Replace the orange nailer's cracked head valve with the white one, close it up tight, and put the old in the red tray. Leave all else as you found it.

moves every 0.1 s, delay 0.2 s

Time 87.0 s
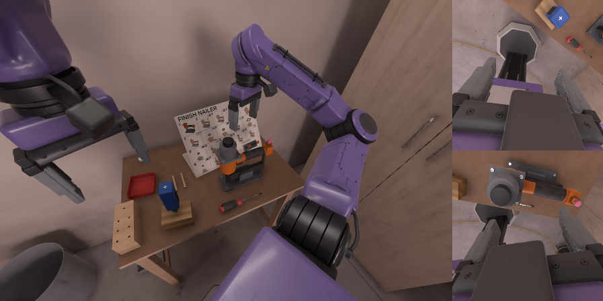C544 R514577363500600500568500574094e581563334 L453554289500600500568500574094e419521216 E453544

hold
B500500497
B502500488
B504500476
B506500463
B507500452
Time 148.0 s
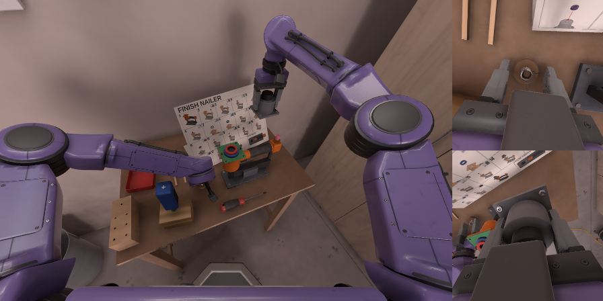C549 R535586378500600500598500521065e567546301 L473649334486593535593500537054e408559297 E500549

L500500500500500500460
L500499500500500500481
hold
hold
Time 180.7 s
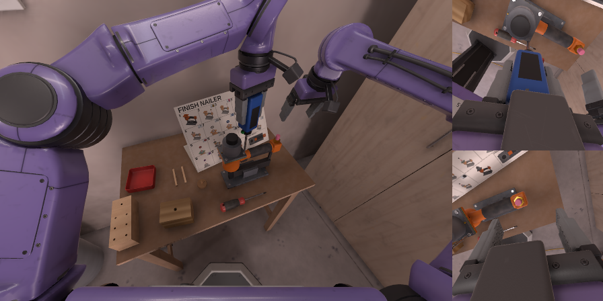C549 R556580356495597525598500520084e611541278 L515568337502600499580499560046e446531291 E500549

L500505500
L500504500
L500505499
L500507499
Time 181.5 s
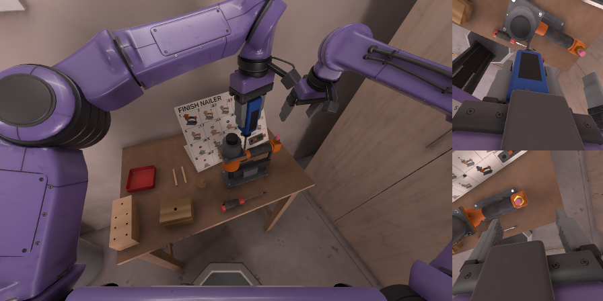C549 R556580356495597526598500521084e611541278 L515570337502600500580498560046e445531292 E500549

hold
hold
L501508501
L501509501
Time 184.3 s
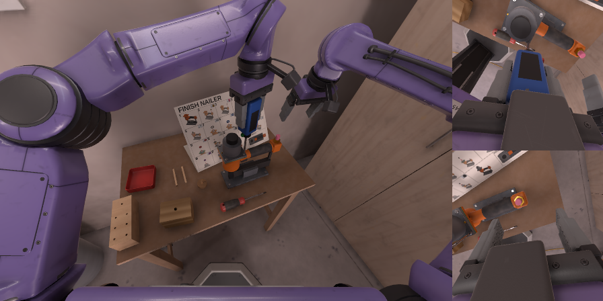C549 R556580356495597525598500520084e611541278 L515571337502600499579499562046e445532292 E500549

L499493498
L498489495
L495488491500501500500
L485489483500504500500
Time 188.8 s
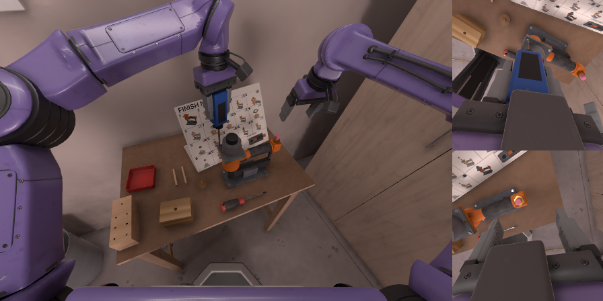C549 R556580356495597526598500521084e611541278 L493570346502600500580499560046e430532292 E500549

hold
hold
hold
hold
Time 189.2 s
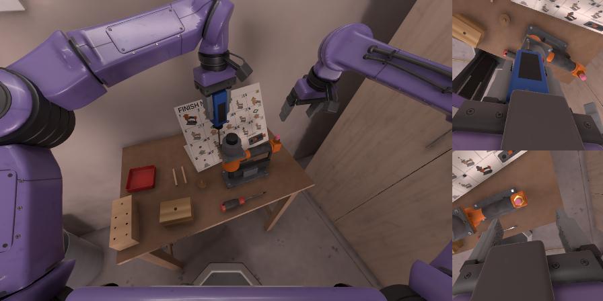C549 R556580356495597526598500521084e611541278 L493571346502600500580499560046e430532292 E500549

hold
hold
L501508501498501500500
hold
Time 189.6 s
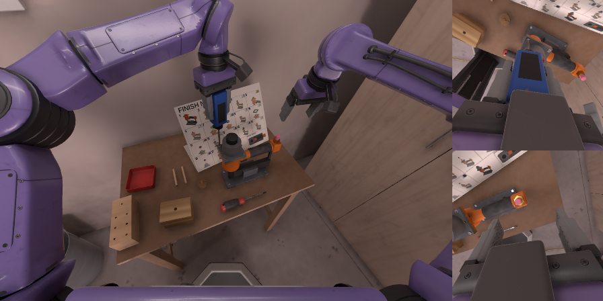C549 R556580356495597526598500521084e611541278 L493571346502600500579498561046e430532292 E500549

hold
L501509500
hold
hold
L501503500
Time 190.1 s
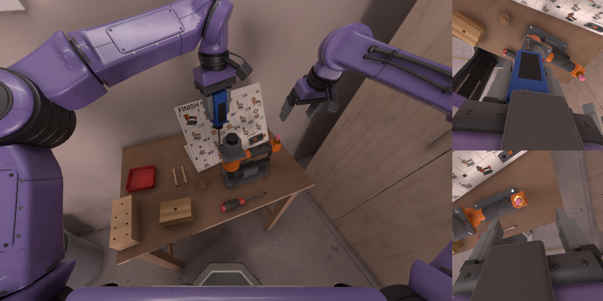C549 R556580356495597526598500520084e611541278 L493571346502600499579499562046e430532292 E500549

L501499500498501500500
L501496500498499500500
L501495500499498500500
L500494499499497500500
L499492498500497499500
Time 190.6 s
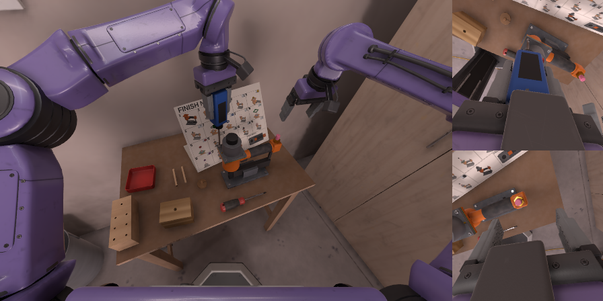C549 R556580356495597525598500520084e611541277 L493570346502600498578500562046e431532291 E500549

L496490497
L491489498500500500500
L478491496500503500500
L466494492500504500500
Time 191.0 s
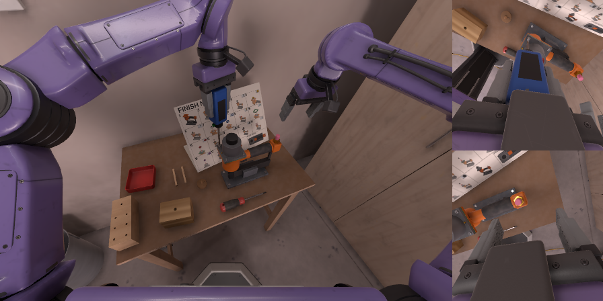C549 R556580356495597525598500521084e611541278 L493568345502600498577499564046e431531291 E500549

L460501485500498500500
L462508478500489500500
L468515473500481500500
L474519469500477500500
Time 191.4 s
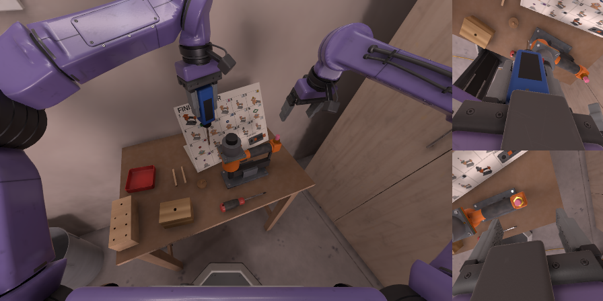C549 R556580356494597525598500521084e611541277 L483567342502600498577499563046e423530288 E500549

L478521468499476501500
L480522466499476501500
L481523466499476500500
L481524465500476500500
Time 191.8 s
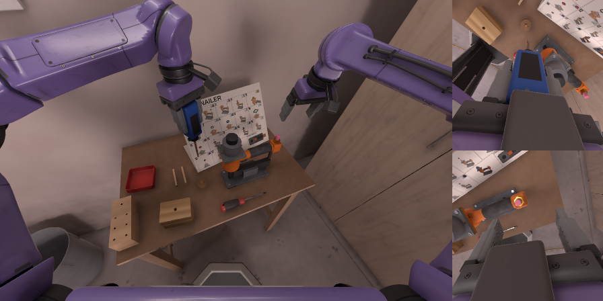C549 R556580356494597525598500521084e611541277 L474573333503600499559499580046e408533284 E500549

L481524465500476500500
L482524465500476500500
L482524466499476500500
L482524466499476500500
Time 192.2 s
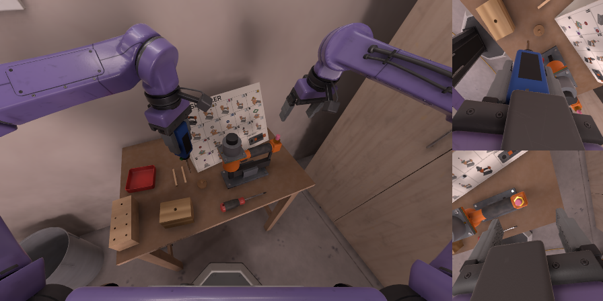C549 R556580356494597525598500521084e611541278 L468582322503600500536499593046e397537279 E500549

L481524466499476500500
L481523466499477500500
L481522467500478500500
L482520469499479500500
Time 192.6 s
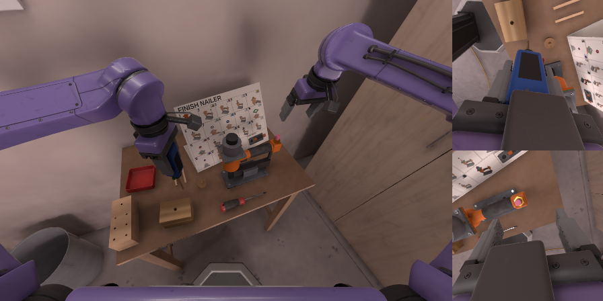C549 R556580356494597525598500521084e611541278 L462590310503600500509499600046e387543273 E500549

L486516475500483500500
L490512482499487500500
L494506490
hold
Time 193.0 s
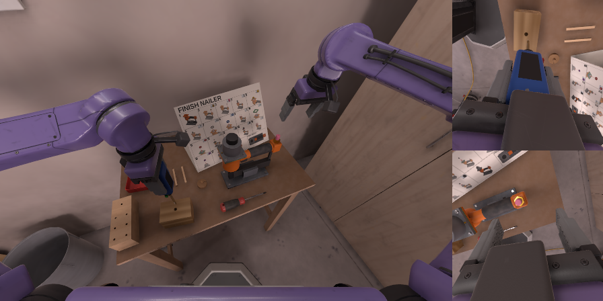C549 R556580356494597525598500521084e611541278 L457596301503600501486499599046e380549266 E500549

L499500499500499501500
hold
hold
hold
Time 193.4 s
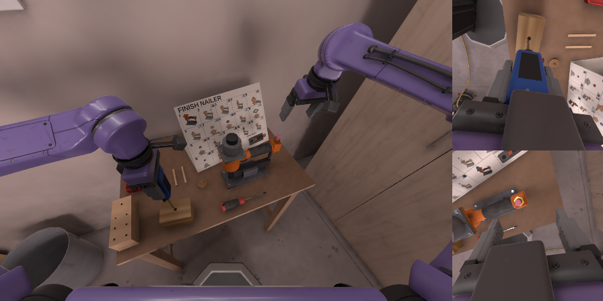C549 R556580356495597525598500520084e611541278 L456598299503600501482500598046e378550264 E500549

L500505500
L501511501
L501516501
L501517500
L500520500
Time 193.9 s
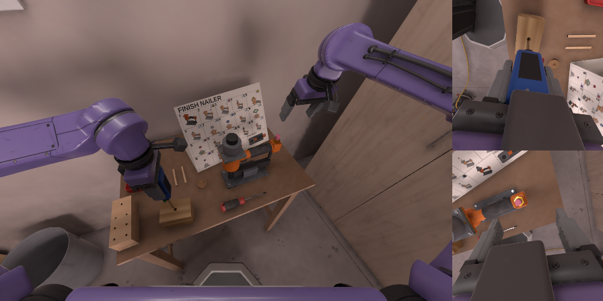C549 R556580356495597525598500521084e611541278 L456599299502600501482500598046e378550265 E500549

L500524499
L500531500
L500534499
L500531500
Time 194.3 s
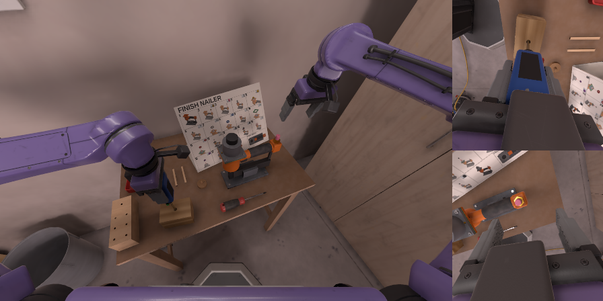C549 R556580356495597525598500521084e611541278 L456606300502600501482500598046e378553265 E500549

L500524499
L500513499
hold
hold
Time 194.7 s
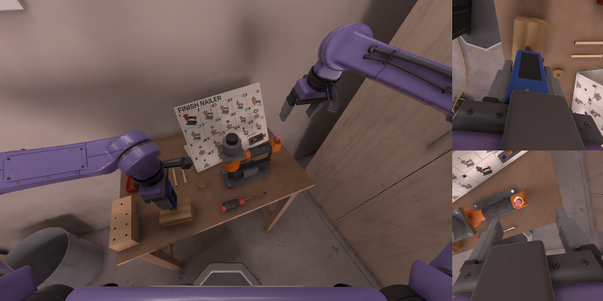C549 R556580356495597525598500521084e611541277 L456617300502600501482500598046e377556267 E500549

hold
L500500499500500499530
hold
hold
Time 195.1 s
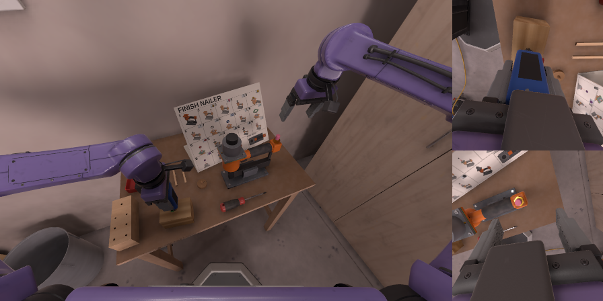C549 R556580356495597525598500520084e611541278 L456618300502600501482499598046e377556267 E500549

hold
L500499500
L500491501
L500479501
L500461500e503490497
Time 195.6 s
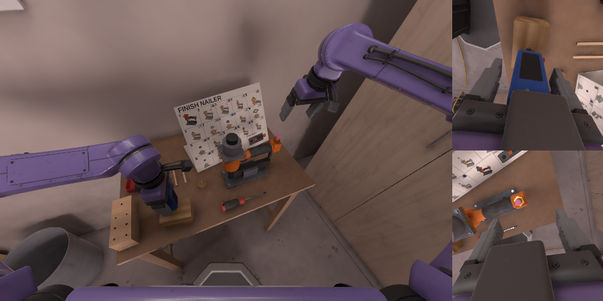C549 R556580356495597525598500521084e611541278 L456618299503600501482499598076e377557266 E500549

L501448501500501501500
L503445506500504501500
L506451514499509501500
L510465525499515500500
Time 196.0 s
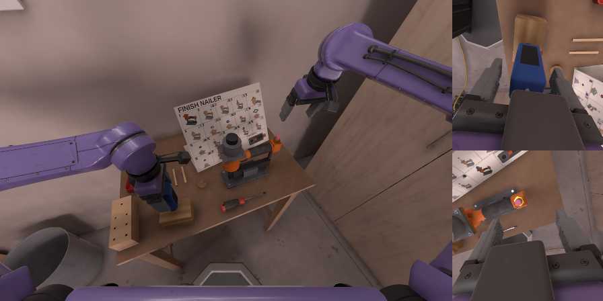C549 R556580356495597525598500520084e611541278 L456608300503600501482499598076e377554265 E500549

L513477534499520500500
L515487540500523500500
L515492542501524501500
L515497542501524501500
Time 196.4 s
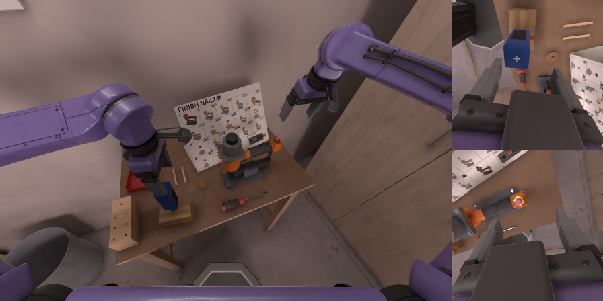C549 R556580356495597525598500520084e611541278 L458595306503600500496500600076e382547269 E500549

L514503540501525500500
L513514535501525500500
L512525529501525500484
L511535522501524500500
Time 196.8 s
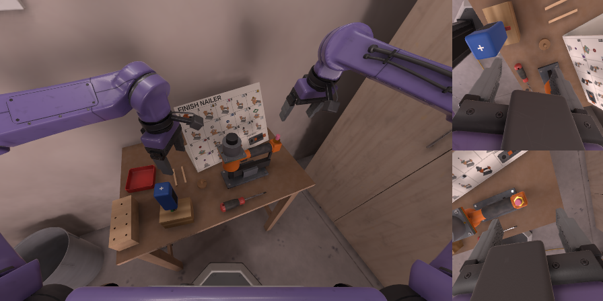C549 R556580356495597525598500520084e611541278 L463593320502600500523500597076e390543277 E500549

L510541516501524500500
L509544511501525500500
L509545508501525500500
L509545507501525500500
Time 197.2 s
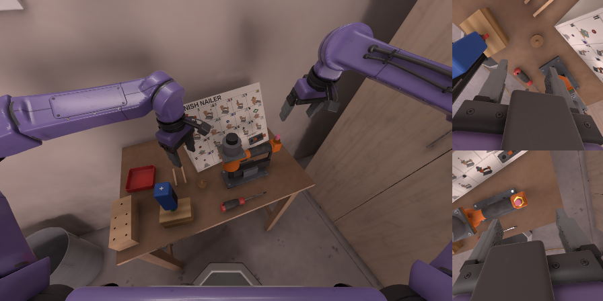C549 R556580356495597525598500520084e611541278 L467602328502600500549500587060e395545283 E500549

L509545506501524501500
L508545505501524501500
L509544504500524500500
L508543504500524500500
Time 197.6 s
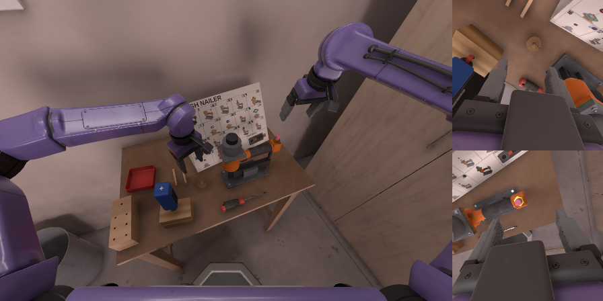C549 R556580356495597525598500520084e611541278 L470617331501600500571500570060e398550288 E500549

L508540503500522500500
L506533503501518500500e508517510
L505525502501513500500
L503514501501508500500
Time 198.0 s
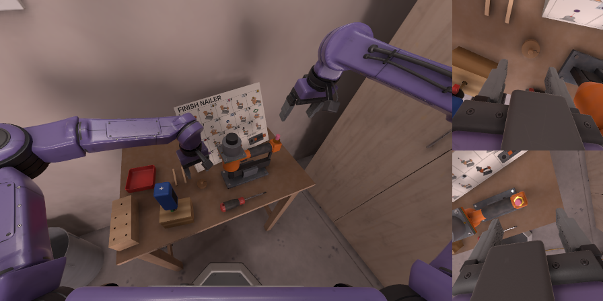C549 R556580356495597525598500520084e611541278 L472631332500600499588500548060e402555293 E500549

hold
hold
hold
L500509500
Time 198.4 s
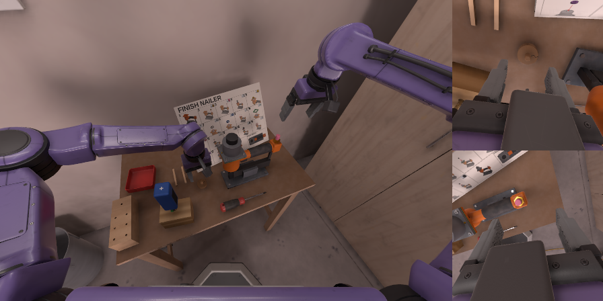C549 R556580356495597525598500521084e611541278 L474638333500600500593500537060e403559294 E500549

L500519500
L500532500
L500537500
L499535500
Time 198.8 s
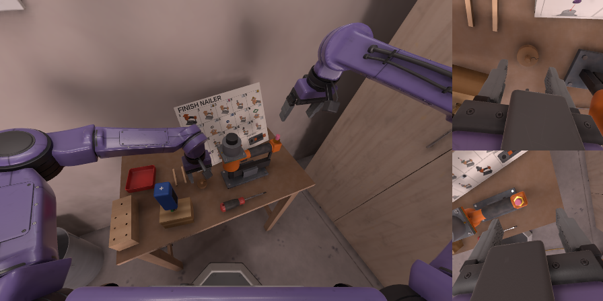C549 R556580356495597525598500521084e611541278 L474641333500600500593500537060e403560295 E500549

L499528500
L500516500
L500508500
hold
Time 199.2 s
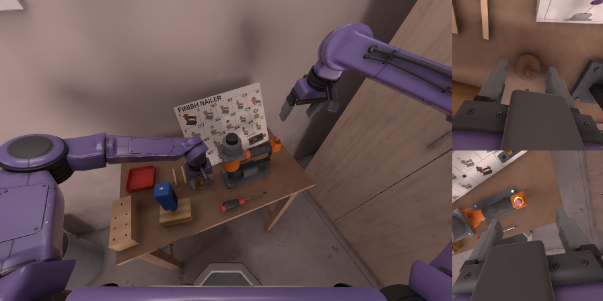C549 R556580356495597525598500520084e611541278 L474652333500600500593500537060e405565297 E500549

hold
hold
L500500500500500500460
L500500499500500500460
L500500499500500500460
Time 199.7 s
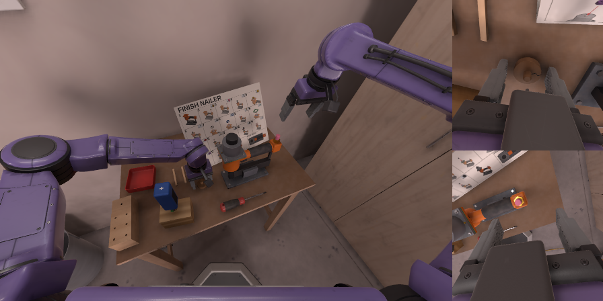C549 R556580356495597525598500521084e611541278 L474653333500600500593500537060e405566297 E500549

L500500499500500500490
L500498500500500500490
L499490501500500500490
L495481501
